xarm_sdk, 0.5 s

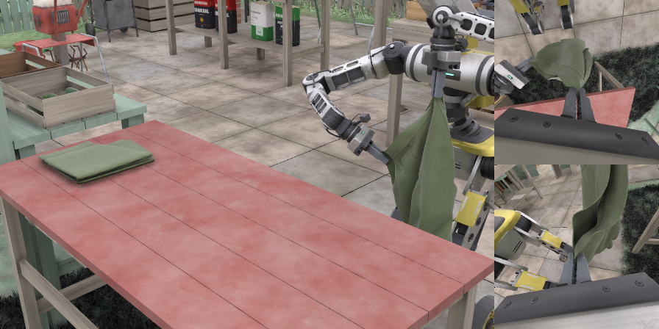R 318 -55 823, -36 75 -56, 92 39 -7, 4. L 345 122 1085, 11 4 -99, 37 92 8, 4. Base. Camera 1834 1009 1609, -60 -69 -40, -74 67 -3
right.set_servo_cartesian([318.3, -54.8, 823.0, -172.9, -55.6, 107.2])
right.set_gripper_position(31)
left.set_servo_cartesian([344.8, 122.0, 1085.4, 175.2, 5.2, 157.5])
left.set_gripper_position(35)
base.move(0.0, 0.0, 0.0)

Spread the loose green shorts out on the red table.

right.set_servo_cartesian([323.0, -88.6, 845.3, -172.4, -46.1, 103.5])
right.set_gripper_position(50)
left.set_servo_cartesian([348.3, 128.1, 1073.8, 176.4, 5.3, 176.9])
left.set_gripper_position(0)
base.move(0.1, 0.0, 0.0)
